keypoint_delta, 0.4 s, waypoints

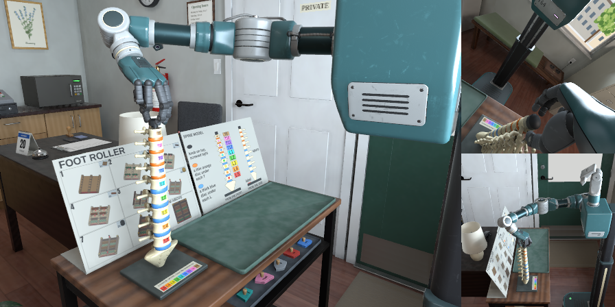R -174 120 739, 0 100 -2, 76 -1 -65, 34, tips 15 22 124, 24 71 125, 7 71 125, -10 40 66, -21 39 60. Base. Camera 522, 0 27 96, 100 1 0

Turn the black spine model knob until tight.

R500499501500500501502501503t500501500i500500500m500499500r500500500l500500500 B500500500
